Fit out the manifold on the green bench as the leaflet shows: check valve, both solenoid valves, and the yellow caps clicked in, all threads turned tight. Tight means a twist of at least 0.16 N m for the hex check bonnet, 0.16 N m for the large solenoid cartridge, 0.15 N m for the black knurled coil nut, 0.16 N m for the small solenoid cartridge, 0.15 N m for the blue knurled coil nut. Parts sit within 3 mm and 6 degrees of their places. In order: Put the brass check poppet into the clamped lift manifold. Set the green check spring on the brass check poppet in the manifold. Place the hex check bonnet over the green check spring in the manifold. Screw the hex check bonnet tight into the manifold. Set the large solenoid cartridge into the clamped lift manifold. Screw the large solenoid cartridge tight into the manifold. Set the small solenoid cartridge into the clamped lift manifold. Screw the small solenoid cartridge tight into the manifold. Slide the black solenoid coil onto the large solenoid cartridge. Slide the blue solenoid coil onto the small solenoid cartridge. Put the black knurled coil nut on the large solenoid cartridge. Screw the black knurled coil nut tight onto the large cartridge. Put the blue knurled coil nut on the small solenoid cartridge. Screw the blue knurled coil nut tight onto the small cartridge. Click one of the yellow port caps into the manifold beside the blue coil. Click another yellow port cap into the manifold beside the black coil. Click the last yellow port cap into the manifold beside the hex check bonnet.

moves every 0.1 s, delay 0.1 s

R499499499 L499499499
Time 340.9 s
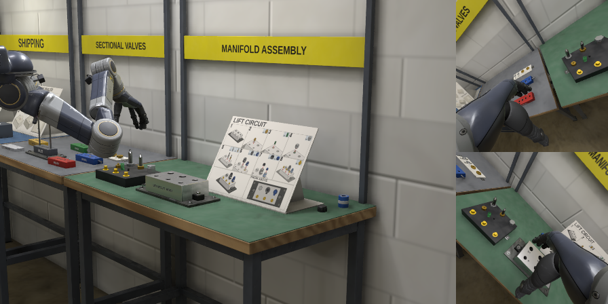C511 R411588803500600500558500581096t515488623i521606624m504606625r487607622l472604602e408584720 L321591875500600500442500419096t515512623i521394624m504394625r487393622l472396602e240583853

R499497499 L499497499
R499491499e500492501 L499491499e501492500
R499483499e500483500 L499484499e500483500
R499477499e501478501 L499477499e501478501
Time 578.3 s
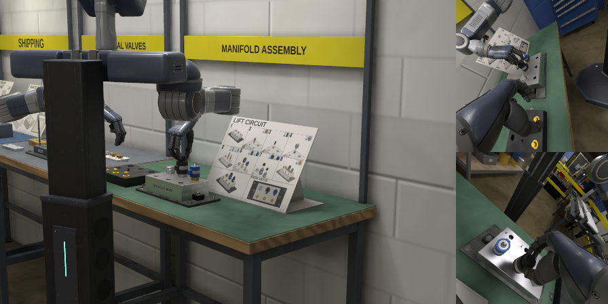C511 R459614809500600499434499425026t515526624i523567625m506567625r490540563l479539557e498559761 L391605830500600500406500534050t515486625i524421625m507421625r490460566l478461560e316568787

R500499497500523500500t501510498l500500498
R501500497500536500500t501512497i499496499m500495499r500500497l500500498
R501500497500547500500t501513497i499495499m500494498r500500497l501501498e544507468
R501499497500553500500t502515497m500493498l501501498
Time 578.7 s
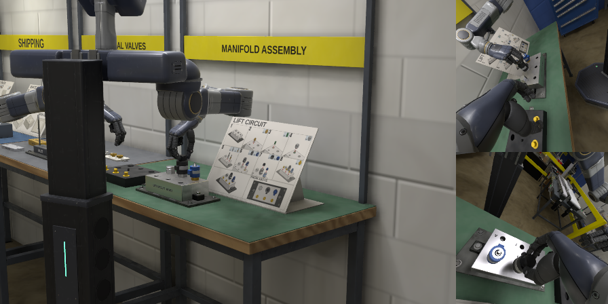C511 R459614809500600500409500458025t515527624i523566625m506566625r490540560l479540555e508560755 L391605830500600500406500534050t515486625i524421625m507421625r490460566l478461560e316568787

R500500497500554500500t502515496i500494498r500501498l500501498e540501461
R500500497501552501500m499492497r500501498l500500498e532492466
R500500497501549501500t503514497i499495499l500501498e525476471
R500500498501544500500t503513497m500493498r499501499
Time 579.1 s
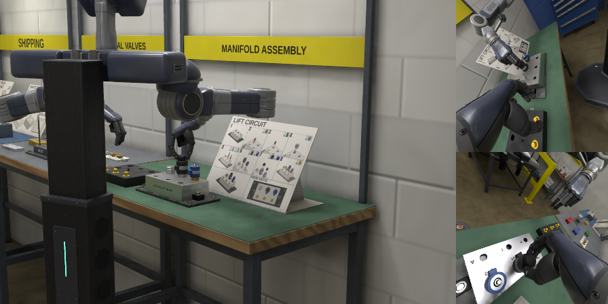C511 R459614809500600500406500534024t514527624i524566625m506567625r490541557l479541552e525559740 L391605830500600500406500534050t515486625i524421625m507421625r490460566l478461560e316568787

R500500498500538500500i499495499m500493498l500501499
R500500498500534500500t502512497r499501499e498461497
R500500498500531500500t502511497i500495499m500493498r500502499
R500500498501530500500t502510498e483454507
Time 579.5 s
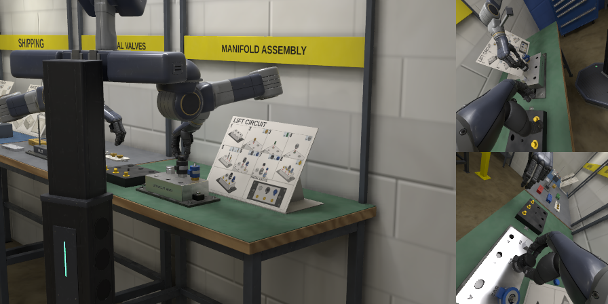C511 R459614809500600499438501579024t515528624i523567625m506567625r490542556l478542551e528544735 L391605830500600500406500534050t515486625i524421625m507421625r490460566l478461560e316568787

R500500498501529500500i499496499m500494498
R500500497500528500500t502509498i499496499e481475511
R500500498500531500500
R500500498500538499500t502508498e481496519
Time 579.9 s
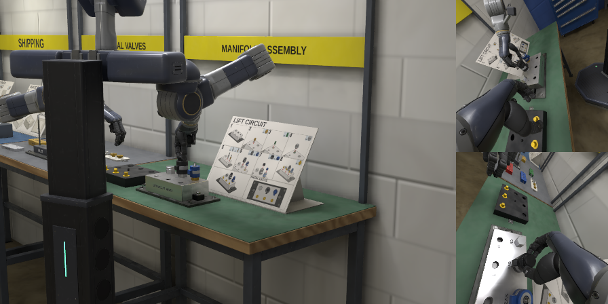C511 R459614809499600499477500597024t515528624i523567625m506567625r490543556l478542551e521528738 L391605830500600500406500534050t515486625i524421625m507421625r490460566l478461560e316568787

R500500499500543499500
R500500499501547499500t501509498e469503530
R500499499501552499500e463503532
R500499499500554499500t501511497i499495498m500493498
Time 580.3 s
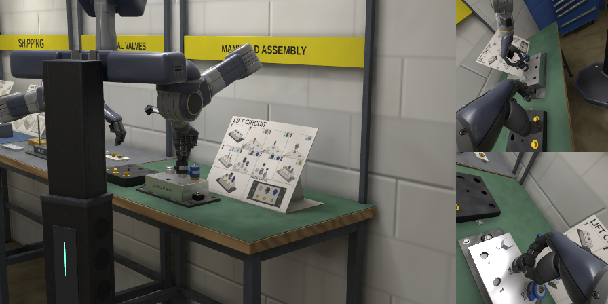C511 R459614809499600500542500591024t516527624i523567625m506567625r490543556l478542551e512528747 L391605830500600500406500534050t515486625i524421625m507421625r490460566l478461560e316568787

R500499500500554500500e460514529
R501499499500554500500
R501499499500554499500t502513497i500494499e464518521
R501499499499546499500t502514496m500493497
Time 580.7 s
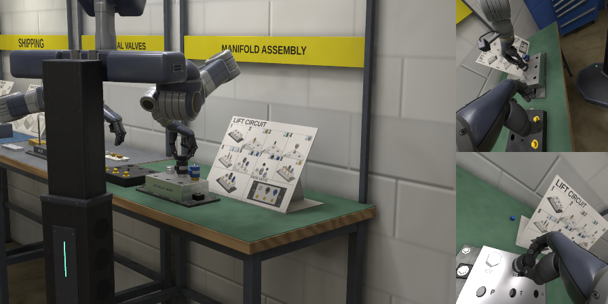C511 R459614809499600500595501532024t516527624i523567625m506566625r490543556l478542551e496533759 L391605830500600500406500534050t515486625i524421625m507421625r490460566l478461560e316568787

R500499499500534499500t501512497i500495499m500494498
R501499498500517500500t500504499i499498499m500498499
R501499498500502500500t500499500i499501500m500501500
R501499498500488500500t500498500i499502500m500502500
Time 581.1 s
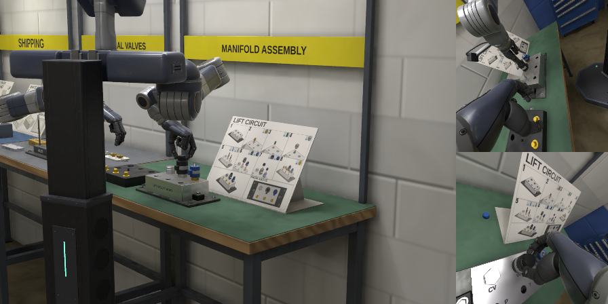C511 R459614809499600500600501491025t515526624i524567625m506567625r490543556l478542551e487539763 L391605830500600500406500534050t515486625i524421625m507421625r490460566l478461560e316568787

R500499498500476500500t500497500i500504500m500503500e508489495
R500499498500463500500t500496500i500504500m500504500
R500499499500453500500e526483485
R501500498501448500500i500501500m500503500r500500501l500500501
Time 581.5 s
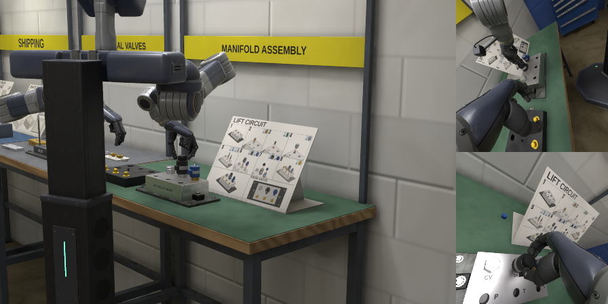C511 R459614809500600499594501534033t516523624i523571625m506570625r490543556l478542551e492535761 L391605830500600500406500534050t515486625i524421625m507421625r490460566l478461560e316569787

R501500498501447500500r500498504l500498504e536486476
R500499498500447500500t500499500r500499503l500499503
R501499497500448500500i500501500r500498506l501498505e538493469
R501500497500449501500l500500503e535495468
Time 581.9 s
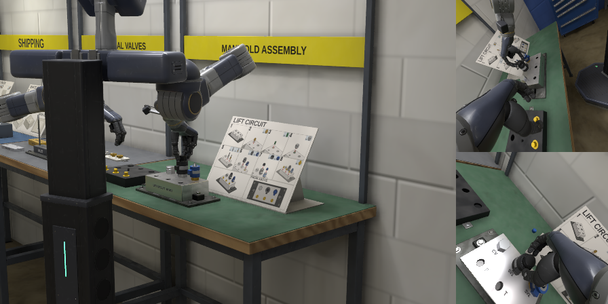C511 R459614809500600499541500591036t516521624i523572625m506573625r490541559l478540554e507529751 L391605830500600500406500534050t515486625i524421625m507421625r490460566l478461560e316568787

R501500498500451501500r500500504l500500503e526495472
R501499499500458501500r500500502l500500502e517494479
R501499499500467501500r500500502
R501499500501472501500r500500502
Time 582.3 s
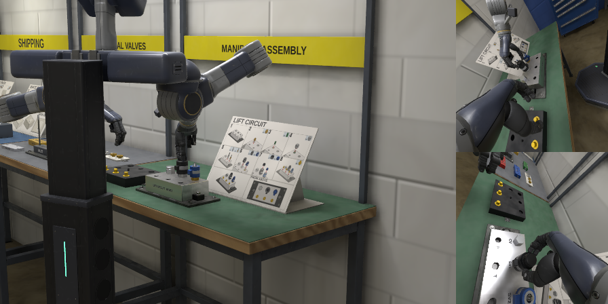C511 R459614808501600499475501597036t516521624i523573625m506573625r490541564l478540558e519526739 L391605830500600500406500534050t515486625i524421625m507421625r490460566l478461560e316568787

R500499500501473501500r500500502l501500501e520531491
R501499500500472500500t499500500e525554491
R502500499500470500500e521566492
R502500498500468501500
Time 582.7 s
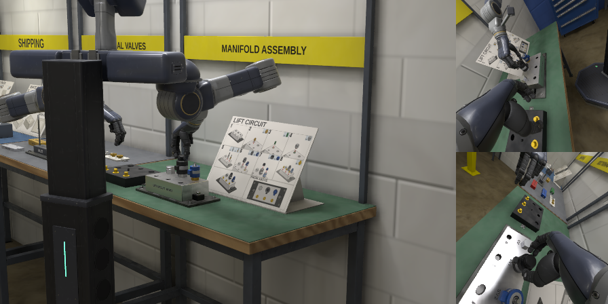C511 R459614809500600500438500578036t515521624i523573625m506573625r490541566l479540559e527538735 L391605830500600500406500534050t515486625i524421625m507421625r490460566l478461560e316568787

R501499498500465500500
R500499499501459500500
R499500499501454500500
R500500499500450500500e471512533
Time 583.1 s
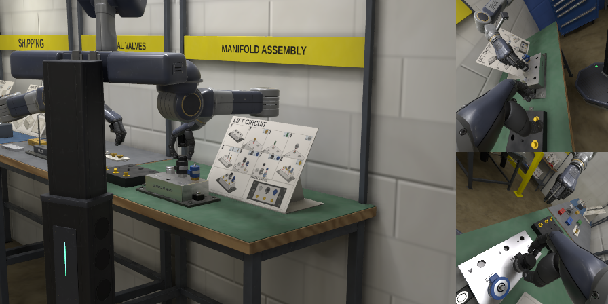C511 R459614809499600500405499533037t515521624i523573625m506573625r490541566l479540559e527558737 L391605829500600500406500534050t515486625i524421625m507421625r490460566l478461560e316569787

R500500499500448499500
R500500499501447499500
R500500499500449499500t500505500i501497500m500495500e451493539
R501498499500456499500
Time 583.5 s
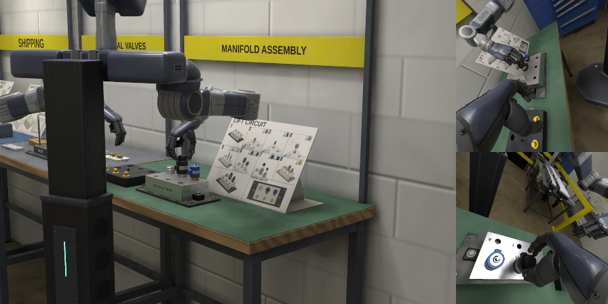C511 R459614809499600500410499457036t515521624i523573625m506573625r490541566l479540559e513562751 L391605830500600500406500534050t515486625i524421625m507421625r490460566l478461560e316568787

R501498499501466499500i500497500m500495500
R501499499501482499500t500499500i500497501m500496500
R501499499500494499500i500497501
Rt500501500i500499500m499500500
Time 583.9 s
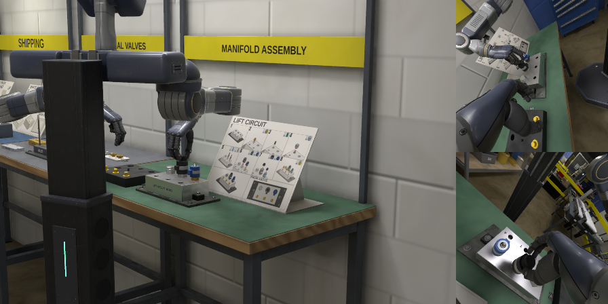C511 R459614809498600500434499425029t515524624i524569625m506567625r490541566l479540559e499560760 L391605830500600500406500534050t515486625i524421625m507421625r490460566l478461560e316568787

Rt500506499m500498499r500500499
Rt501509499i499499499m500497499r500500497l500500497
hold
Ri500498500m500495499r500500497
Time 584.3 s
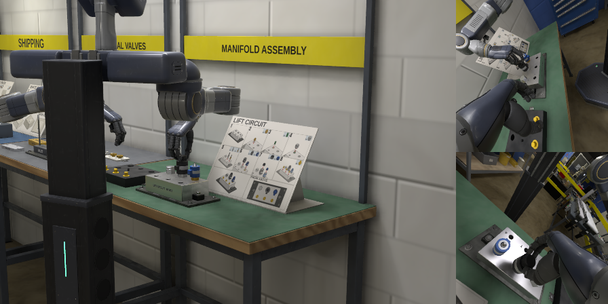C511 R459614809499600499434499425026t515526624i523568625m506567625r490541564l479540558e498559761 L391605830500600500406500534050t515486625i524421625m507421625r490460566l478461560e316568787

Ri500497500r500500497l500500498
R501500499t500508498m500494498r500500497l501501498
R501500499t500509498i500496499m500494498r500500497l501501498
Rr500500497l500501498
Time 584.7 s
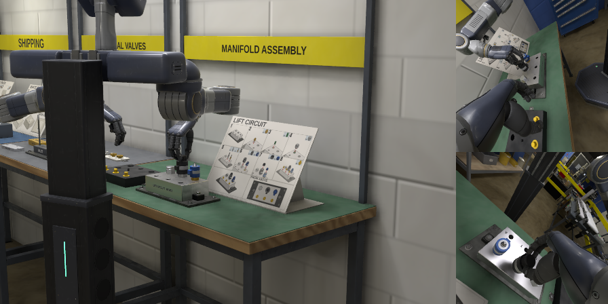C511 R459614809499600500434499425025t515527624i524567625m506566626r490540561l479540555e498559761 L391605830500600500406500534050t515486625i524421625m507421625r490460566l478461560e316568787

Rt500507498i500497499l500500498
R501500498500508500500i499498499r500501498l500500498
R501500498500519500500m500495498l500501498e518502491
R501500498501532500500r499501499
R501500498501545499500t501511498i500496500m500493498r499501499e543506471
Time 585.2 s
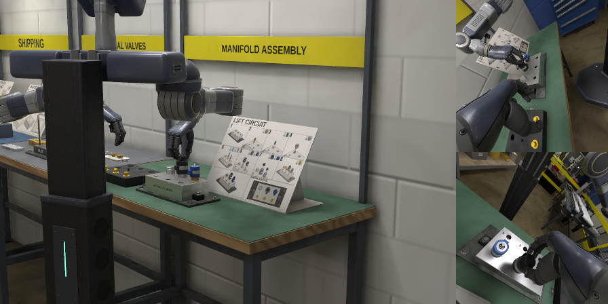C511 R459614809499600499425499434025t515527624i523567625m506566625r490541558l479541552e502560759 L391605830500600500406500534050t515486625i524421625m507421625r490460566l478461560e316568787

R501500498500552500500t502513497i500495499m499492497e546504463
R501500498500554501500t502514497i499493499m499491497r500501499
R500500498500553501500r500501499e534496465
R500500498500550500500t502512497i499494498e526482471
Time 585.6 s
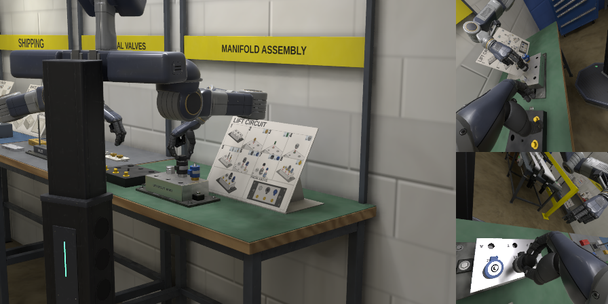C511 R459614809500600500400500501024t515528624i524567625m506566625r490542557l478542551e521562745 L391605830500600500406500534050t515486625i524421625m507421625r490460566l478461560e316568787

R500500498501545500500t501510498i499495499m500493498r500501499e519471478
R500500498501539500500t501509498i500496499m500494498
R500500498500534500500e501463495
R500500498500532500500t501508498i500497499
